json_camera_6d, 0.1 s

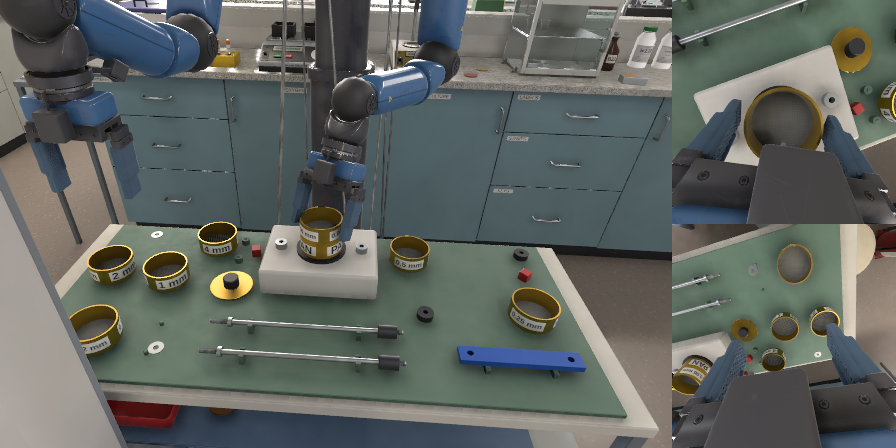R -330 -55 587, -2 83 56, -99 -9 9, 94. L -27 1 771, -25 94 21, -83 -32 45, 94. Base. Camera 547, 2 -83 -56
{"right": {"position": [-0.330, -0.055, 0.587], "rotation": [-0.123, 0.549, -0.827, -0.992, -0.088, 0.089], "gripper": 0.094}, "left": {"position": [-0.027, 0.001, 0.771], "rotation": [-0.490, 0.058, -0.870, -0.834, -0.322, 0.449], "gripper": 0.094}, "base": [0.000, 0.000, 0.000]}

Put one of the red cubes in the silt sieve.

{"right": {"position": [-0.319, -0.054, 0.604], "rotation": [-0.105, 0.536, -0.838, -0.994, -0.076, 0.076], "gripper": 0.054}, "left": {"position": [-0.026, -0.013, 0.762], "rotation": [-0.490, 0.057, -0.870, -0.834, -0.322, 0.449], "gripper": 0.094}, "base": [0.000, 0.000, 0.000]}
